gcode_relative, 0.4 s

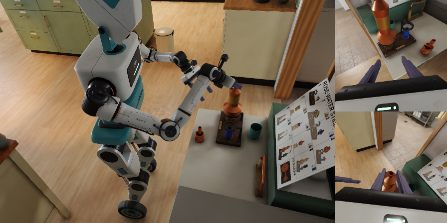R 610 120 272, 53 52 -67, 70 -71 0, 38. L 463 192 135, 60 -35 -72, -50 -87 0, 76. Base. Camera 473 -871 1050, -16 70 -70, 99 15 -8

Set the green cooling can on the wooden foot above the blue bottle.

T1 G91 G1 X-4.5 Y-22.3 Z38.1 A-0.1 B0.2 C-1.5 S89.9
